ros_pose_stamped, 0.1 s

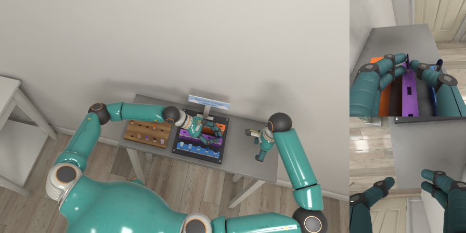R 454 -371 179, 1 0 -100, 99 11 1, 44, tips 0 -31 145, 12 30 146, -12 31 147. L 489 -205 91, 9 -88 -47, -99 -5 -11, 5, tips 0 12 146, 12 -10 147, -12 -11 146. Base. Camera -31 -174 1198, 44 14 -89, 34 -94 2
right_pose: {position: {x: 0.4537, y: -0.3709, z: 0.1793}, orientation: {x: 0.669, y: 0.743, z: 0.002, w: 0.003}}
right_gripper: {position: 0.0444}
right_thumb: {thumb_x: 0.0000, thumb_y: -0.0312, thumb_z: 0.1452}
right_index: {index_x: 0.0115, index_y: 0.0302, index_z: 0.1463}
right_middle: {middle_x: -0.0115, middle_y: 0.0305, middle_z: 0.1467}
left_pose: {position: {x: 0.4891, y: -0.2045, z: 0.0906}, orientation: {x: 0.600, y: -0.612, z: 0.403, w: 0.319}}
left_gripper: {position: 0.0052}
left_thumb: {thumb_x: 0.0000, thumb_y: 0.0118, thumb_z: 0.1456}
left_index: {index_x: 0.0115, index_y: -0.0104, index_z: 0.1471}
left_middle: {middle_x: -0.0115, middle_y: -0.0108, middle_z: 0.1462}
base: {forward: 0.0000, left: 0.0000, turn_left: 0.000}

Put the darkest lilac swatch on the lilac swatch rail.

right_pose: {position: {x: 0.4540, y: -0.3709, z: 0.1791}, orientation: {x: 0.669, y: 0.744, z: 0.002, w: 0.002}}
right_gripper: {position: 0.0446}
right_thumb: {thumb_x: 0.0000, thumb_y: -0.0313, thumb_z: 0.1452}
right_index: {index_x: 0.0115, index_y: 0.0303, index_z: 0.1462}
right_middle: {middle_x: -0.0115, middle_y: 0.0306, middle_z: 0.1466}
left_pose: {position: {x: 0.4881, y: -0.1757, z: 0.1026}, orientation: {x: 0.601, y: -0.612, z: 0.403, w: 0.319}}
left_gripper: {position: 0.0136}
left_thumb: {thumb_x: 0.0000, thumb_y: 0.0150, thumb_z: 0.1458}
left_index: {index_x: 0.0115, index_y: -0.0164, index_z: 0.1471}
left_middle: {middle_x: -0.0115, middle_y: -0.0151, middle_z: 0.1465}
base: {forward: 0.0000, left: -0.0001, turn_left: 0.000}
